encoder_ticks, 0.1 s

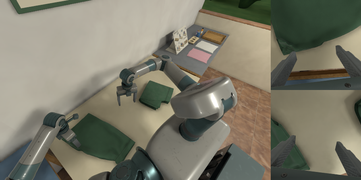R joints 83 25 -81 121 -92 98 117, 476 -54 219, 0 0 -100, -36 -93 0, 102. L joints 53 63 -53 122 77 -101 -22, 488 363 152, 1 0 -100, -97 -26 -1, 100. Torso joints 756. Base. Camera 58 263 955, 48 -45 -75, -64 -77 5
2996,2331,1130,3424,1000,3169,3376,102,2648,2759,1448,3442,2927,898,1800,100,756,0,0,2048

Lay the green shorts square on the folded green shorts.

2992,2317,1124,3410,991,3163,3245,102,2647,2755,1445,3443,2926,894,1805,98,756,0,0,2048
